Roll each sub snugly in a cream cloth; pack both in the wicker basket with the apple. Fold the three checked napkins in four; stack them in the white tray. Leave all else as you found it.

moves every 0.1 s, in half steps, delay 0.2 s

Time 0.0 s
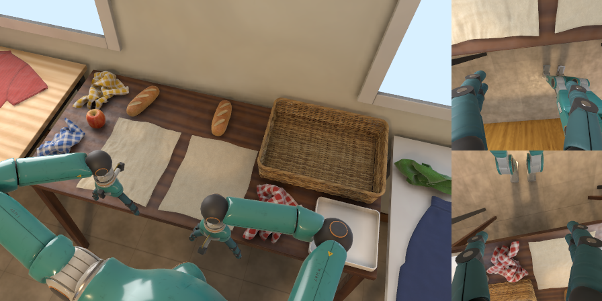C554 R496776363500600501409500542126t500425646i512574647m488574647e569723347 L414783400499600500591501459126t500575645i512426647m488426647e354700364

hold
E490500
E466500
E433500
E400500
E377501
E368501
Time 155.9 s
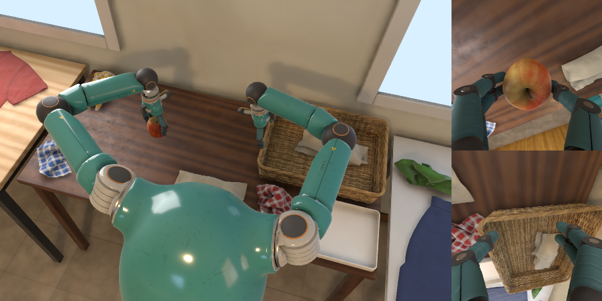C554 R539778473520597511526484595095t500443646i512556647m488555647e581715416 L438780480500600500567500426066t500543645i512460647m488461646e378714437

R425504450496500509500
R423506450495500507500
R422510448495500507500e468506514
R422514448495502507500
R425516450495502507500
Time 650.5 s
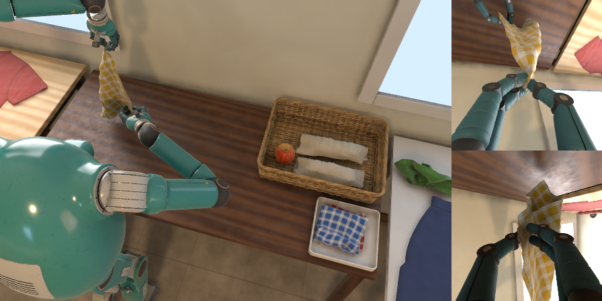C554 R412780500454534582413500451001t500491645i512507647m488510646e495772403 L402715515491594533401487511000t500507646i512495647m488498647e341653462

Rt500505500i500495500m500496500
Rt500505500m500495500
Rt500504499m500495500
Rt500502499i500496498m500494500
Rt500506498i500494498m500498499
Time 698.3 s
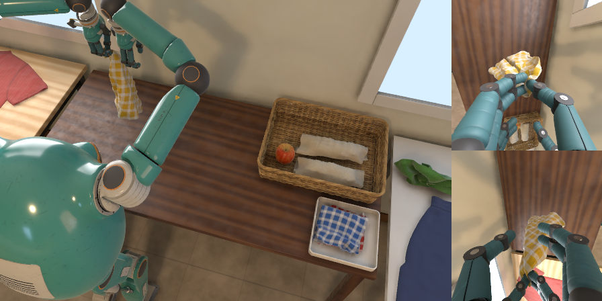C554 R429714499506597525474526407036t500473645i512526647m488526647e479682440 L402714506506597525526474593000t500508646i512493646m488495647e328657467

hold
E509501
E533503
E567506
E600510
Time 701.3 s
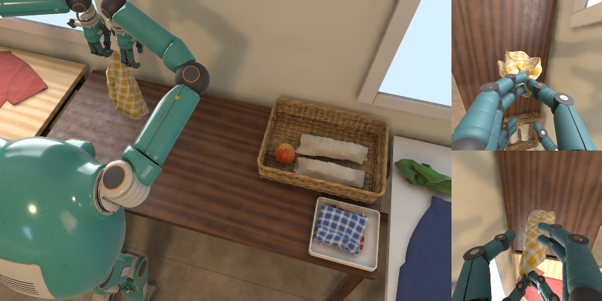C554 R429714499506597525474526407036t500473645i512526647m488526647e479682440 L402714506506597525526474593000t500508646i512493646m488495647e328657467

hold
hold
hold
hold
hold
hold
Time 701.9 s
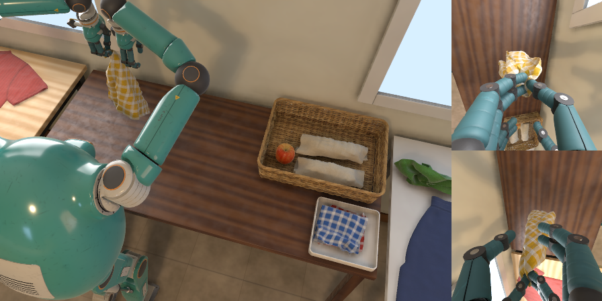C554 R429714499506597525474526407036t500473645i512526647m488526647e479682440 L402714506506597525526474593000t500508646i512493646m488495647e328657467

hold
hold
hold
hold
hold
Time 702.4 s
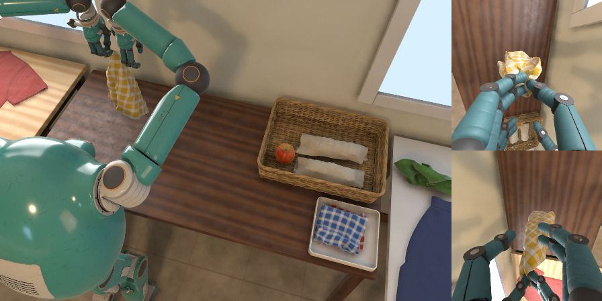C554 R429714499506597525474526407036t500473645i512526647m488526647e479682440 L402714506506597525526474593000t500508646i512493646m488495647e328657467

hold
R519494490
R537490481
R553492470499500504500
R562500462496502513500
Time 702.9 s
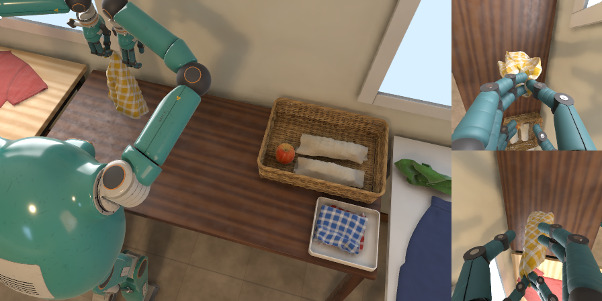C554 R431713498506597525474526407036t500473645i512526647m488526647e481682439 L402714506506597525526474593000t500508646i512493646m488495647e328657467

R564514459496504521500
R560530462493508530500
R556546463492508532500e573540433
R550556464494508534500
R540562464494508534500
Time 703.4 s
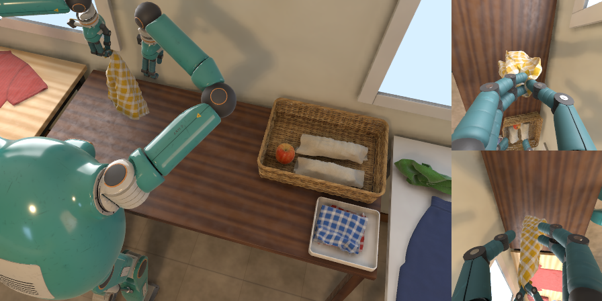C554 R445716489493597523468519407036t500473645i512526647m488526647e497688426 L402714506506597525526474593000t500508646i512493646m488495647e328657467

R532562467494508534500
R519562470496508531500
R507560472501510528500
R495556474507514527500
R491556473513518524500
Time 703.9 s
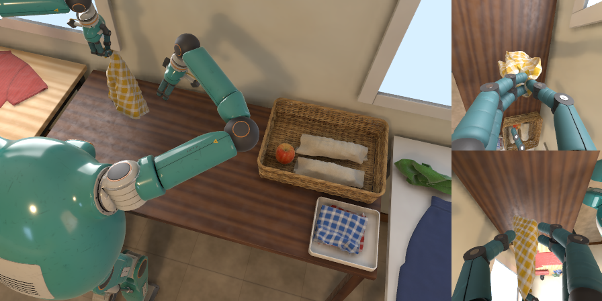C554 R455733479463591520457503410036t500473645i512526647m488526647e512700408 L402714506506597525526474593000t500508646i512493646m488495647e328657467

R487558472517520523500
R483558473517520523500
R479558475515520524500
R478558480517520523500
R478558482517520523500
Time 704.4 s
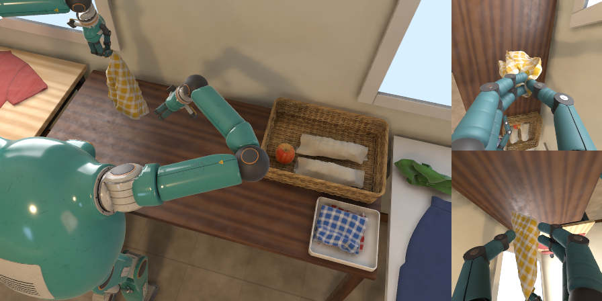C554 R451748473450577539441502419036t500473645i512526647m488526647e518705388 L402714506506597525526474593000t500508646i512493646m488495647e328657467

R477554486517520523500
R478546492514518520500
R477538496513514514500
R477534496512512512500
R473534497512510512500
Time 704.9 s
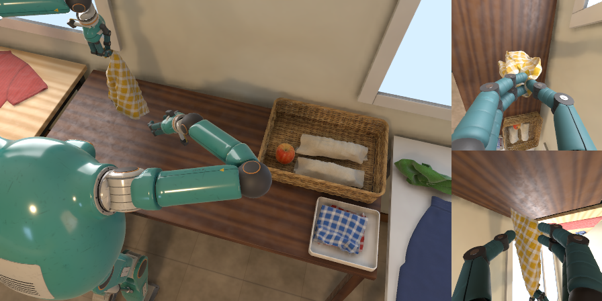C554 R445762470445560558428500431036t500473645i512526647m488526647e520707378 L402714506506597525526474593000t500508646i512493646m488495647e328657467

R467532500514510512500
R466532502514510510500
R469530506514512510500
R469526508512512510500e480628481
R475522507510510508500e476608482
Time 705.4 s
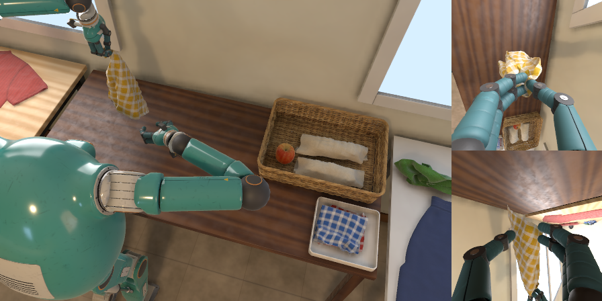C554 R437771470445547569422500438036t500473645i512526647m488526647e520724378 L402714506506597525526474593000t500508646i512493646m488495647e328657467

Re486556488
R498506500502502500500
hold
hold
hold
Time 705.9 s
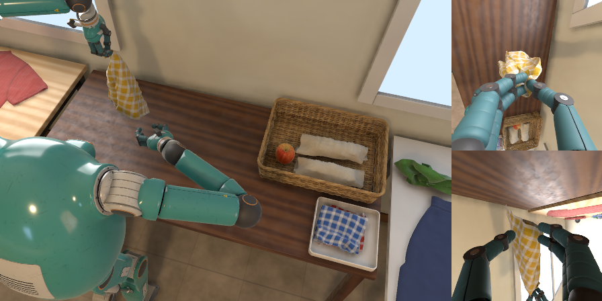C554 R433775471448541575418500443036t500473645i512526647m488526647e517745374 L402714506506597525526474593000t500508646i512493646m488495647e328657467

hold
L500502500500494498500
L500502502500486498500
L498500502500480500500
L501500504500474500500
L501500504500472498500
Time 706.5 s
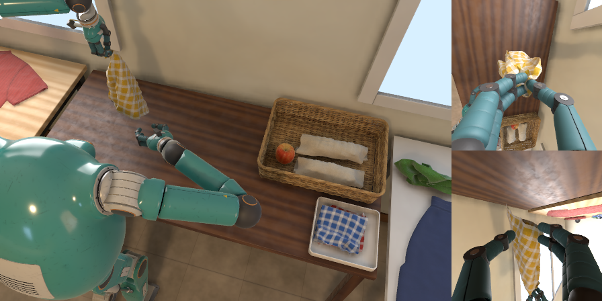C554 R433775471448541575418500443036t500473645i512526647m488526647e516745374 L402714506506597525523474594000t500508646i512493646m488495647e329657467

L501502504502472498500
L499500504502470500500e514490487
L499500504500470500500
R500500500 L500502502500472498500
L501504504500472498500
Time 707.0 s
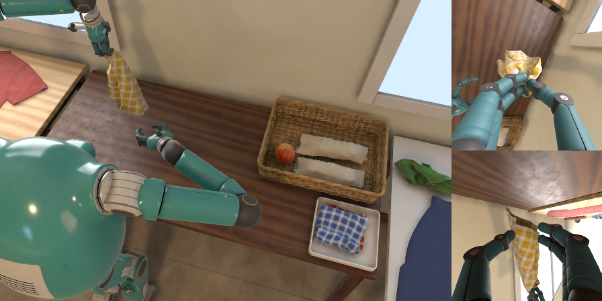C554 R433775471448541575418500443036t500473645i512526647m488526647e516745374 L402714508501596527499473596000t500508646i512493646m488495647e333656465

L501502504502472498500
L500500502502472500500
L500500502500472500500
L501500504500470498500
L501502504500470498500
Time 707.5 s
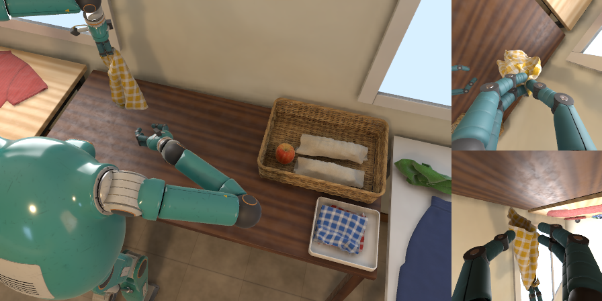C554 R433775471448541575418500443036t500473645i512526647m488526647e516745374 L402715508494596526471473592000t500507646i512493646m488495647e337655464

L500502502502472498500
L500502502502472500500
L501500504500472500500
L500502502500472498500
L500502502500472498500
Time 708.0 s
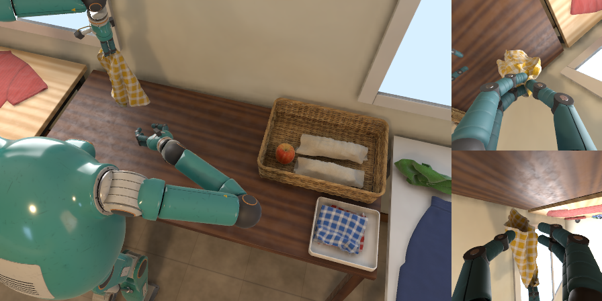C554 R433775471448541575418500443036t500473645i512526647m488526647e516745374 L402715509490596524449474582000t500507646i512493646m488495647e341655463

L500500502502470500500
L500502502502470500500
L500502500502472498500
L500502502502472498500
L500502502502472500500
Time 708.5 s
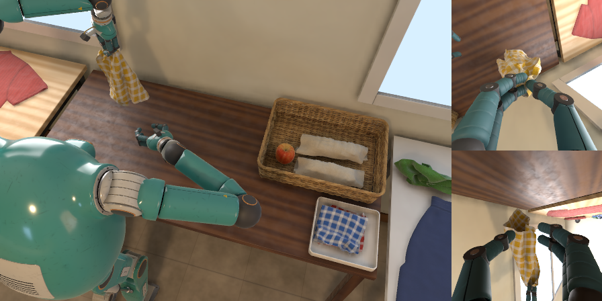C554 R433775471448541575418500443036t500473645i512526647m488526647e516745374 L402716510484596521429474565000t500507646i512493646m488495647e346656463

L502502502502472500500
L502500502504472497500
L500500502504472497500e515500495
L500500500502472498500
L500502500502472500500
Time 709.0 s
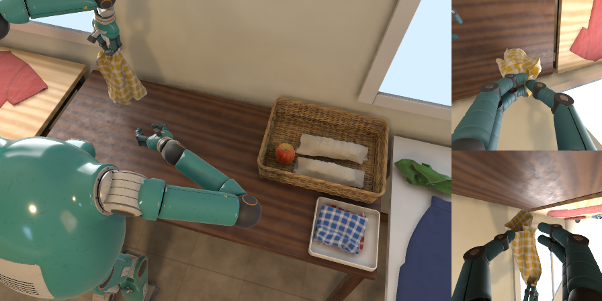C554 R433775471448541575418500443036t500473645i512526647m488526647e516745374 L402716510480596518413474541000t500507646i512493646m488495647e349657462

L500502502502472500500
L500502502502470500500
L500502502502470498500
L500502500502472498500
L500502500502472500500
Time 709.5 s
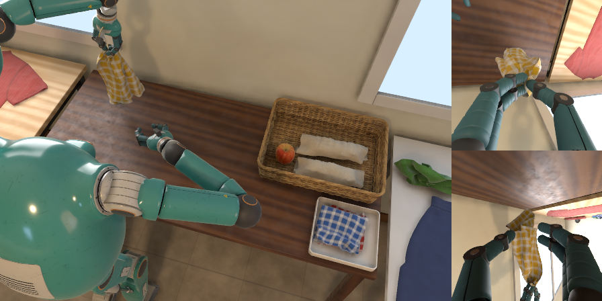C554 R433775471448541575418500443036t500473645i512526647m488526647e516745374 L402716510477596514405475519000t500507646i512493646m488495647e353658462

L500500500504472499500
L500500502504472497500
L500500502502472498500
L500502500502478500500
L500502500502484500500
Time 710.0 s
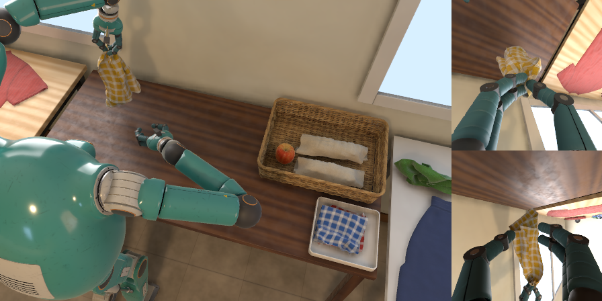C554 R433775471448541575418500443036t500473645i512526647m488526647e516745374 L402717510475596510403476490000t500507646i512493646m488495647e356659462

hold
hold
L500500500500500500500
hold
hold
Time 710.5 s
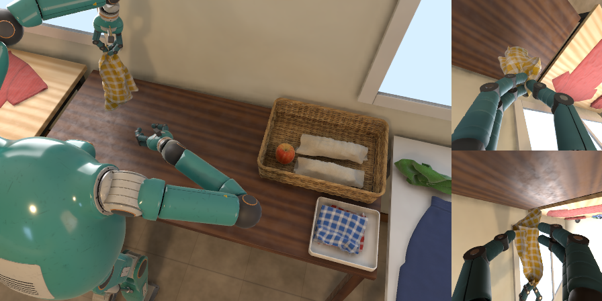C554 R433775471448541575418500443036t500473645i512526647m488526647e516745374 L402717510475597507405477477000t500507646i512493646m488495647e357660462

hold
hold
hold
hold
hold
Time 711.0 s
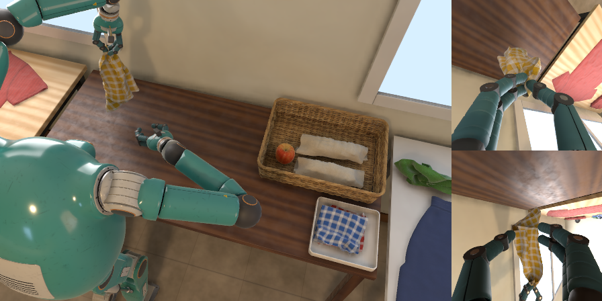C554 R433775471448541575418500443036t500473645i512526647m488526647e516745374 L402717510475597507405477477000t500507646i512493646m488495647e357660462

hold
hold
hold
hold
hold
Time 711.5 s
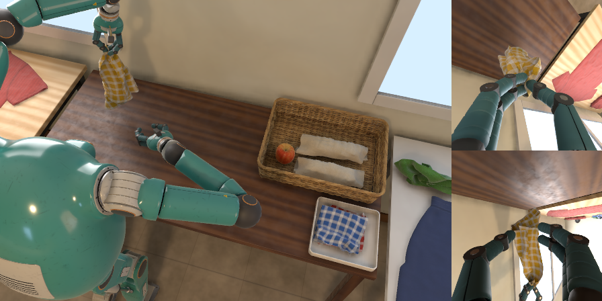C554 R433775471448541575418500443036t500473645i512526647m488526647e516745374 L402717510475597507405477477000t500507646i512493646m488495647e357660462

R495498507498504500500i500499500 L504504501
R489498516498508498500t500504499i500496499m500497499 L507510503
R482496526495512497500t500502500i500498500m500498500e485536539 L511516502
R478496533493514497500t500504499i500496499m500496499 L515518501
R476496535493516495500t500499500i500501500m500501500 L515518501
R478498535493518495500t500500501i500501500m500500501 L513518504
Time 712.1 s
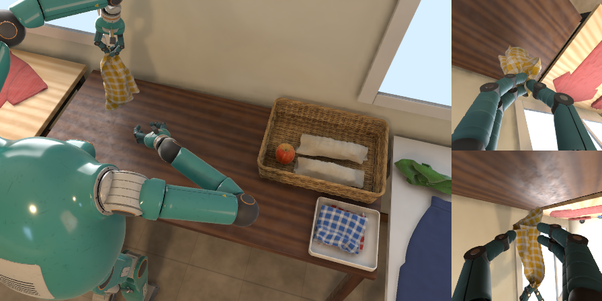C554 R431775474452543577415500447032t500475645i512524646m488524646e515750379 L404719511475597507405477477000t500507646i512493646m488495647e358662462

R478496535493518495500t500499501m500501501 L511514502
R476496537493516495500 L510512500
R476494537493518497500 L508510500
R476496535494520499500 L507510503
R476496535494522499500 L507508503
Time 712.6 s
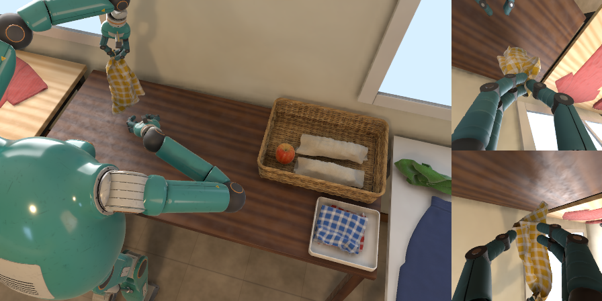C554 R426774483465549580409500459032t500475646i512524646m488524647e506762396 L407723511475597507405477477000t500507646i512493646m488495647e361665463

R476496537493522497500 L506506501
R478496537493520497500 L504506501
R478496535493520497500 L504506501
R481498528494516499500
R488498521496512499500 L502502500
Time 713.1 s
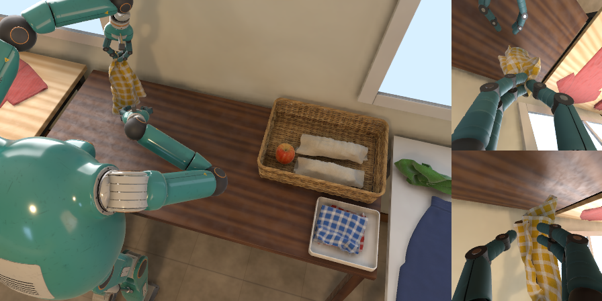C554 R420773494482555582402500479032t500475646i512524646m488524647e492768414 L409725512475597507405477477000t500507646i512493646m488495647e363666464

R494498509
R498498502500502500500
hold
hold
R501504504
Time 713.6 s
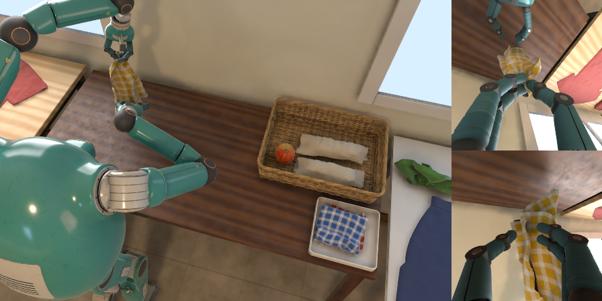C554 R417772498490557581401500488032t500475646i512524646m488524647e484769421 L409726512475597507405477477000t500507646i512493646m488495647e364667464

R500506510
R501508516
R500510522
R503512524
R502510522
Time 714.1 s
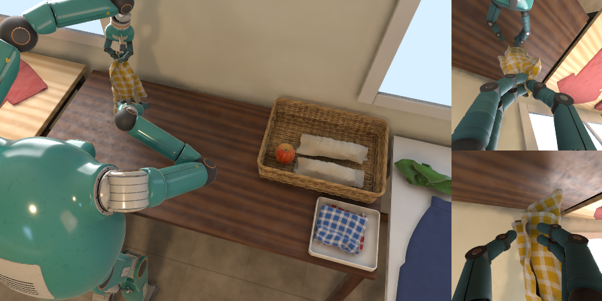C554 R417774501490557581401500488032t500475646i512524646m488524647e484769421 L409726512475597507405477477000t500507646i512493646m488495647e363667464

R502510522
R502510522
R501508518
R501504514
R501502508
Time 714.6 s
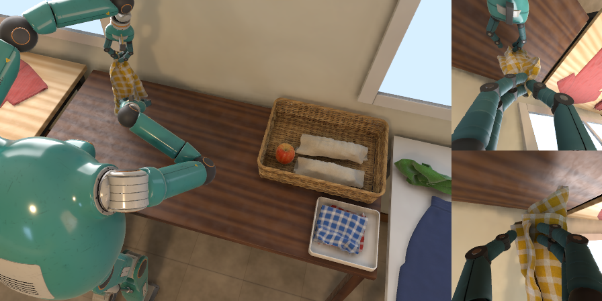C554 R418777507490557581401500488032t500475646i512524646m488524647e483769423 L409726512475597507405477477000t500507646i512493646m488495647e363667464

hold
hold
hold
hold
Rt500501500m500498500
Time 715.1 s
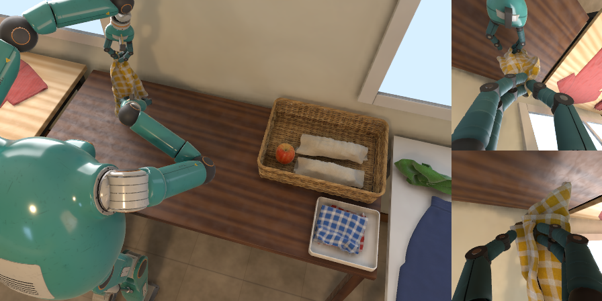C554 R418777508490557581401500488032t500475646i512524646m488524647e483769423 L409726512475597507405477477000t500507646i512493646m488495647e363667464

Rt500505500i500496501m500494500
Ri500496500
Rt500505500i500495500m500494500
Rt500505500i500494500m500494500
Rt500505500i500495500m500494500
